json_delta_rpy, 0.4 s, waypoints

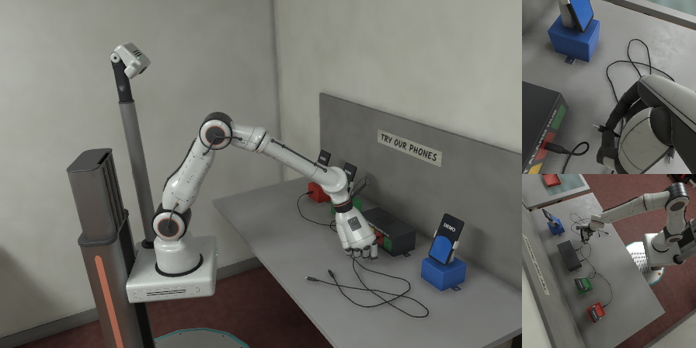R 716 -50 839, 20 41 -89, 25 -90 -36, 0, tips 25 53 154, 26 78 156, 9 64 89, -14 61 79, -31 60 72. Base. Camera 348 -1333 1697, 2 92 -38, 100 -5 -7

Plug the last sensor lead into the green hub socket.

{"arm": {"position": {"x": 13.9, "y": 5.2, "z": -1.4}, "rotation": {"roll": -1.0, "pitch": 2.4, "yaw": 1.5}, "thumb": {"thumb_x": 1.9, "thumb_y": 19.5, "thumb_z": -10.3}, "index": {"index_x": 4.0, "index_y": -19.0, "index_z": -11.5}, "middle": {"middle_x": 0.0, "middle_y": 0.0, "middle_z": -0.1}, "ring": {"ring_x": -0.2, "ring_y": 0.3, "ring_z": -0.5}, "little": {"little_x": 0.6, "little_y": 0.0, "little_z": 0.1}}}
